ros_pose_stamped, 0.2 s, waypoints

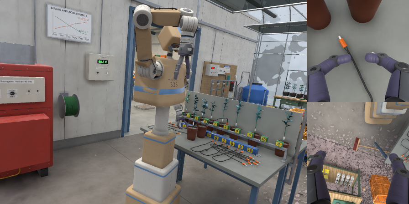R 274 -364 582, 0 0 -100, 0 100 0, 126, tips 0 -74 146, 0 74 147. L -2 481 45, 51 -29 -81, -48 -88 1, 25, tips 0 21 130, 0 -20 130. Base. Camera 648 -1255 625, -49 85 -18, 85 52 9
right_pose: {position: {x: 0.2738, y: -0.3636, z: 0.5817}, orientation: {x: 0.000, y: -1.000, z: -0.001, w: 0.001}}
right_gripper: {position: 0.1261}
right_thumb: {thumb_x: 0.0000, thumb_y: -0.0744, thumb_z: 0.1461}
right_index: {index_x: 0.0000, index_y: 0.0736, index_z: 0.1467}
left_pose: {position: {x: -0.0022, y: 0.4813, z: 0.0452}, orientation: {x: 0.921, y: -0.235, z: 0.299, w: 0.081}}
left_gripper: {position: 0.0246}
left_thumb: {thumb_x: 0.0000, thumb_y: 0.0210, thumb_z: 0.1299}
left_index: {index_x: 0.0000, index_y: -0.0202, index_z: 0.1305}
base: {forward: 0.0000, left: 0.0000, turn_left: 0.000}

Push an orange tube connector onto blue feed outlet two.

right_pose: {position: {x: 0.2734, y: -0.3639, z: 0.5817}, orientation: {x: 0.000, y: -1.000, z: 0.000, w: 0.001}}
left_pose: {position: {x: 0.0129, y: 0.4939, z: 0.0616}, orientation: {x: 0.928, y: -0.104, z: 0.356, w: 0.039}}
left_gripper: {position: 0.0244}
left_thumb: {thumb_x: 0.0000, thumb_y: 0.0216, thumb_z: 0.1305}
left_index: {index_x: 0.0000, index_y: -0.0208, index_z: 0.1307}
